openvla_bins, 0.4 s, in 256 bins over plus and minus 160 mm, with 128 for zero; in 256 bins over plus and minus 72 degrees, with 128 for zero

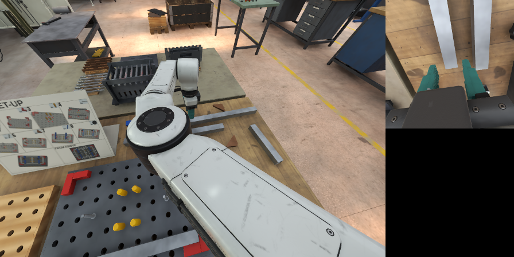R -15 -79 641, 0 57 82, 23 80 -56, 44. Base. Head -12 55. Camera 541, 0 -57 -82

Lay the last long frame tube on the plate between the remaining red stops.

137 127 131 128 128 128 119 128 128 128 128 128
